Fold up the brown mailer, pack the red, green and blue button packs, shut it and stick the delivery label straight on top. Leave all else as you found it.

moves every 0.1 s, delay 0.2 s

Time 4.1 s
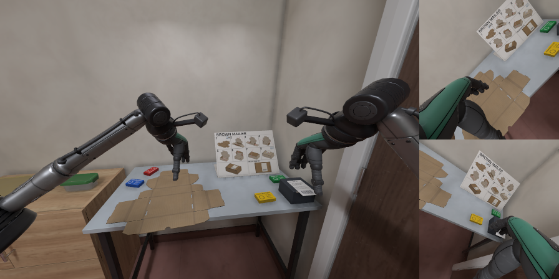C517 R561552331500600499510501599096t515488623i521606624m504606625r487607622l472604602e600565268 L474554353500600500490500401096t515512623i521394624m504394625r487393622l472396602e407547291 E506508

hold
E498510
E492536
E485567
E479590
E479593
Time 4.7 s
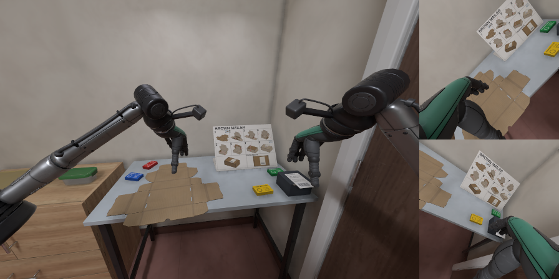C521 R559550332500600499509501600096t515488623i521606624m504606625r487607622l472604602e600564269 L472552353500600500491500400096t515512623i521394624m504394625r487393622l472396602e406546290 E505512

E483573
hold
hold
hold
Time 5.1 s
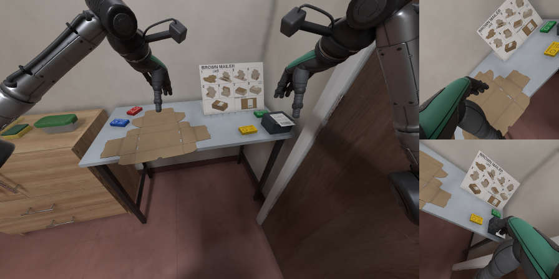C541 R550542339500600499501501600096t515488623i521606624m504606625r487607622l472604602e596555280 L462544353500600500500500400096t515512623i521394624m504394625r487393622l472396602e402537284 E500532

hold
hold
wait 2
B501500501
B505502503
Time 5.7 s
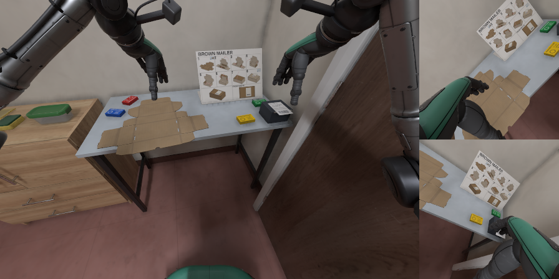C544 R549541340500600499500501600096t515488623i521606624m504606625r487607622l472604602e595555281 L461543353500600500501500400096t515512623i521394624m504394625r487393622l472396602e401537284 E500534

R500500500 L500500500 B510504506
B515506510
B520508513
B524510516
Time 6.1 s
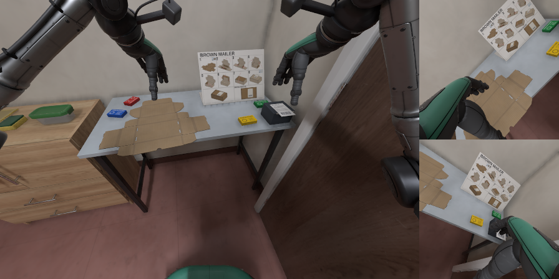C544 R549541340500600499500501600096t515488623i521606624m504606625r487607622l472604602e595555281 L461543353500600500501500400096t515512623i521394624m504394625r487393622l472396602e401537284 E500534

B528512518
B532514521
B535515523
B537515525
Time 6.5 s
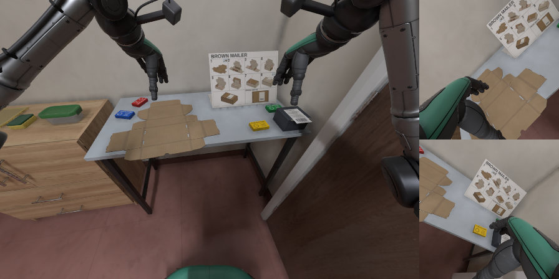C544 R549541340500600499500501600096t515488623i521606624m504606625r487607622l472604602e596555279 L461543353500600500501500400096t515512623i521394624m504394625r487393622l472396602e402537283 E500534

B538516525
B539516525
B538516526
B538516526
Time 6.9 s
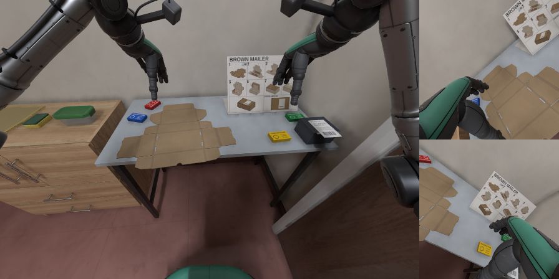C544 R549541340500600499500501600096t515488623i521606624m504606625r487607622l472604602e596555278 L461543353500600500501500400096t515512623i521394624m504394625r487393622l472396602e402537282 E500534

B537516524
B535515522
B532513521
B528512519
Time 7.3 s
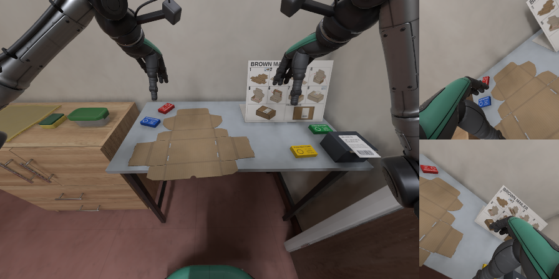C544 R549541340500600499500501600096t515488623i521606624m504606625r487607622l472604602e597555279 L461544353500600500501500400096t515512623i521394624m504394625r487393622l472396602e403537282 E500534

B524510517
B520508514
B516506510
B510505506
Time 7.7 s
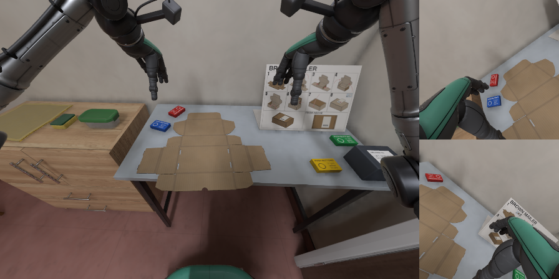C544 R549541340500600499500501600096t515488623i521606624m504606625r487607622l472604602e596555279 L461544353500600500501500400096t515512623i521394624m504394625r487393622l472396602e402537283 E500534

B505502503
hold
hold
hold
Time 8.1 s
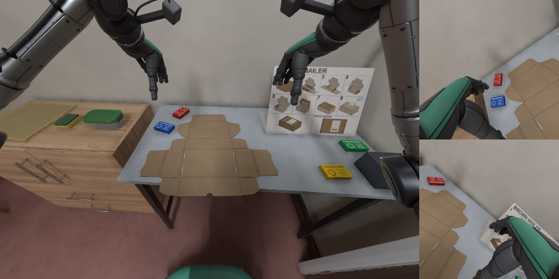C544 R549541340500600499500501600096t515488623i521606624m504606625r487607622l472604602e595555281 L461544353500600500501500400096t515512623i521394624m504394625r487393622l472396602e401537283 E500534

hold
hold
hold
hold
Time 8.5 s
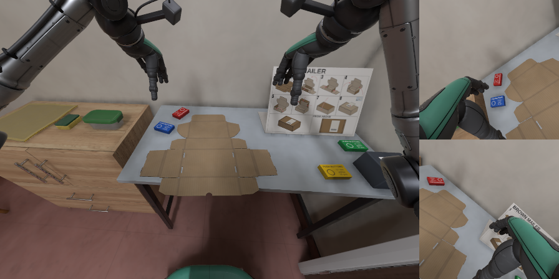C544 R549541340500600499500501600096t515488623i521606624m504606625r487607622l472604602e595555281 L461543353500600500501500400096t515512623i521394624m504394625r487393622l472396602e401537284 E500534

hold
R500504500e502502500 L500504500e503509503
R500512501e504509502 L500512501e506525507
R500522502499500500500e505518504 L500522502499500500500e508539511
R500528502e507522505 L500528502e509545512
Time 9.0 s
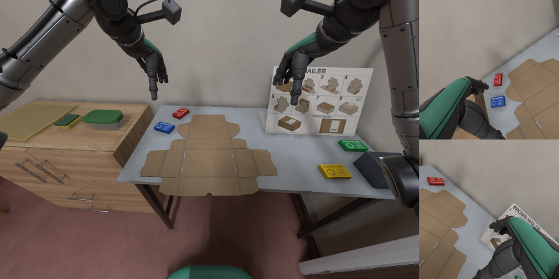C544 R549541340500600499500501600096t515488623i521606624m504606625r487607622l472604602e595555281 L461543353500600500501500400096t515512623i521394624m504394625r487393622l472396602e401537284 E500534

R500529502e509523503 L500530502e508546511
R500524500e508520504 L500525500e507540511
R500519499e507518505 L500519499e507535511
R500517498e508516505 L500517498e508534511
